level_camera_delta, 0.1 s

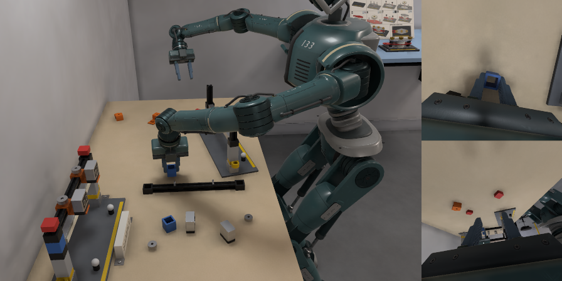R -120 593 1565, 17 76 -63, 96 0 27, 44. L -138 700 1014, -4 97 25, 99 0 16, 28. Base. Camera 734, -1 51 86, 100 1 0

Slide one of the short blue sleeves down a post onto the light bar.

R500500500 L504475512500500500472
